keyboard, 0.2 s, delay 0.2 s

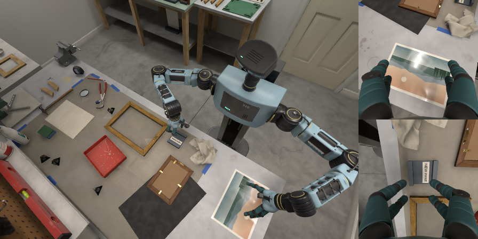R -69 928 479, 0 100 0, -56 0 -83, 44, tips 18 -30 131, 19 30 131, -19 30 131, -19 -30 131. L 278 896 88, -54 83 14, 26 1 97, 112, tips 19 66 131, 19 -66 131, -19 -66 131, -19 66 131. Base. Camera 1047, -5 86 50, 100 6 0

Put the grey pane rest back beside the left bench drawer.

R> a1 r2 s1
